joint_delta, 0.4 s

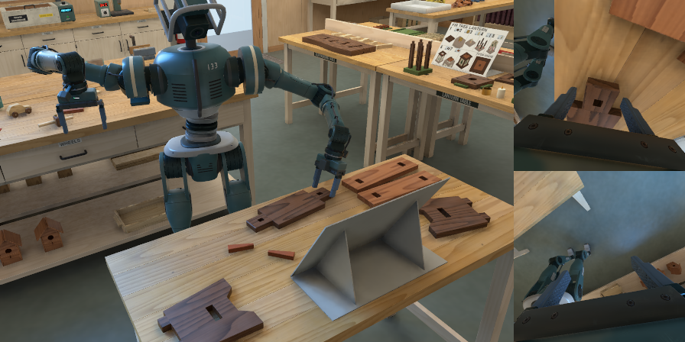R joints 36 110 -14 129 -63 97 -148, 267 -379 1190, 0 0 -100, 0 -100 0, 110. L joints -16 63 4 104 77 -73 122, 354 405 881, 14 -30 -94, 91 42 0, 80. Torso joints 486. Base. Camera 1703 -91 1726, -87 16 -47, 20 98 -4

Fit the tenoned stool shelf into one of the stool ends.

R493497508499499502503500 L518480470473482515483500 B500500500
